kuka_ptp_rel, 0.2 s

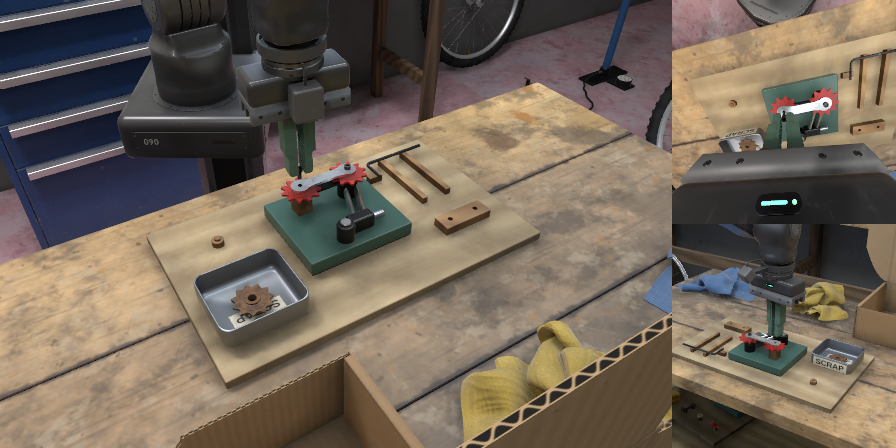R joints -34 33 84 0 63 -170, 503 222 103, 0 0 -100, -41 91 0, 7. Torso joints 426. Camera 1066 269 491, -76 -1 -65, -1 100 0

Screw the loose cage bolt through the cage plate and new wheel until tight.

PTP_REL {A1 -0.02, A2 0.32, A3 0.24, A4 0.00, A5 -0.56, A6 0.02}
GRIP(0.0)
